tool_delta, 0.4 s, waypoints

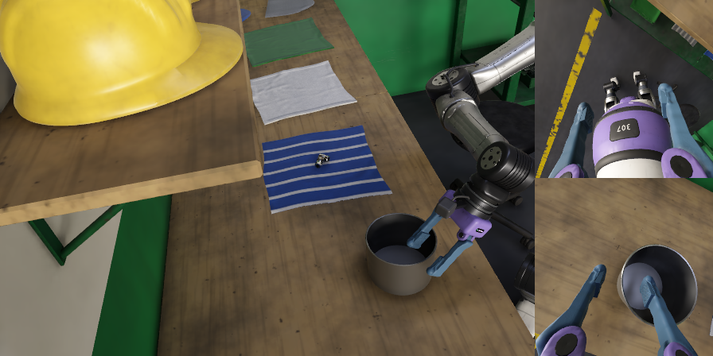R 182 699 537, -61 77 -17, -27 0 96, 55. L 576 509 588, 0 100 0, -77 0 63, 100. Camera 812, -11 65 75, 99 16 0

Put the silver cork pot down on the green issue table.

R533501424500499501500 L500500500
